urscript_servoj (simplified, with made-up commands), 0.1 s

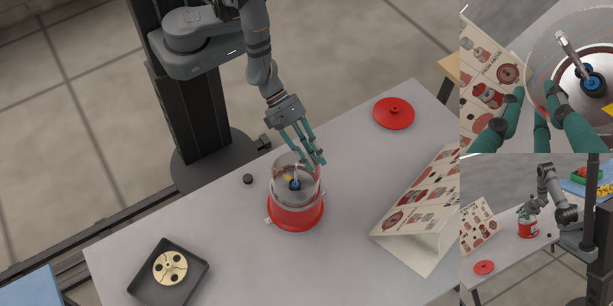R joints -70 82 39 132 -8 -51 -162, 617 120 200, 78 10 -62, 12 -99 0, 32. Torso joints 809. Base. Camera 1151 -306 1305, -52 18 -83, 47 87 -11
servoj([-1.2226, 1.4293, 0.6821, 2.3096, -0.1440, -0.8924, -2.8352])
rq_move(192)
set_torso([0.809])
set_base([0.000, 0.000, 0.0000])

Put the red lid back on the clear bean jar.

servoj([-1.2057, 1.4123, 0.6031, 2.3310, -0.1856, -0.8305, -2.8206])
rq_move(154)
set_base([0.000, 0.000, 0.0001])
